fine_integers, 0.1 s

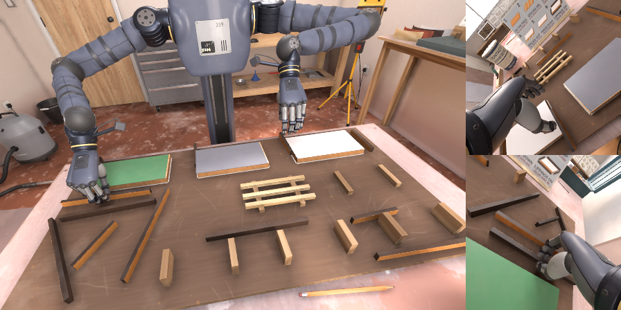R 554 -384 31, 0 1 -100, 100 1 0, 5, tips 15 36 123, 23 56 125, 6 57 125, -10 43 56, -22 42 51. L 445 176 127, 0 -1 -100, -99 14 0, 70, tips 15 -5 124, 21 -89 125, 4 -90 125, -12 -90 121, -27 -90 109. Base. Camera 1009 -45 482, -78 7 -63, 14 99 -6
55447,-38378,3105,-22143,-22268,-120,543,1525,3608,12346,2340,5650,12499,636,5652,12488,-1039,4297,5573,-2194,4157,5097,44536,17589,12716,20549,-23698,81,6971,1512,-469,12445,2097,-8913,12530,434,-8968,12531,-1210,-8969,12146,-2702,-9007,10887,0,0,0

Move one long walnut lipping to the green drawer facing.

55445,-38415,3138,-22154,-22264,-120,861,1525,3351,12350,2344,5901,12506,645,5904,12492,-1015,4244,5578,-2134,4111,5179,44534,17604,12712,20549,-23698,83,6990,1485,-528,12456,2094,-8928,12529,436,-8982,12533,-1213,-8953,12146,-2761,-9090,10817,-10,-1,-2
